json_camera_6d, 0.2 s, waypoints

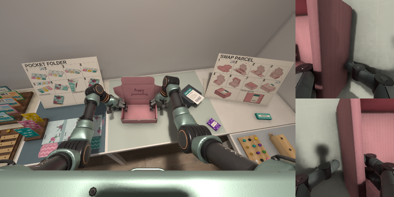R 57 69 830, -29 65 70, -96 -20 -21, 26, tips 0 -18 142, 12 25 146, -12 26 146. L -162 73 829, 51 47 72, -86 29 42, 4, tips 0 8 141, 12 -14 145, -12 -13 145. Base. Head 0 56. Camera 1546, 0 -56 -83
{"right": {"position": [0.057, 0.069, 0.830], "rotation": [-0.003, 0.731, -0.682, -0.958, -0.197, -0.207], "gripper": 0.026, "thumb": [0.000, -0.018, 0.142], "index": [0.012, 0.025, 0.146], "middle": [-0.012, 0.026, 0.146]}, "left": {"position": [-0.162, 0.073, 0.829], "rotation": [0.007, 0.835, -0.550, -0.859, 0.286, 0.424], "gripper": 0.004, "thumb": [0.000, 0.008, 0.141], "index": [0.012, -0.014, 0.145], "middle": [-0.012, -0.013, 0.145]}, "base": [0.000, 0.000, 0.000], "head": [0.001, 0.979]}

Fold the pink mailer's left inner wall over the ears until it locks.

{"right": {"position": [0.058, 0.071, 0.832], "rotation": [-0.004, 0.729, -0.685, -0.959, -0.197, -0.204], "gripper": 0.055, "thumb": [0.000, -0.044, 0.146], "index": [0.012, 0.029, 0.146], "middle": [-0.012, 0.030, 0.147]}, "left": {"position": [-0.161, 0.075, 0.832], "rotation": [0.007, 0.833, -0.553, -0.857, 0.290, 0.425], "gripper": 0.000, "thumb": [0.000, -0.008, 0.133], "index": [0.012, 0.005, 0.136], "middle": [-0.012, 0.007, 0.135]}, "base": [0.000, 0.000, 0.000], "head": [0.001, 0.979]}
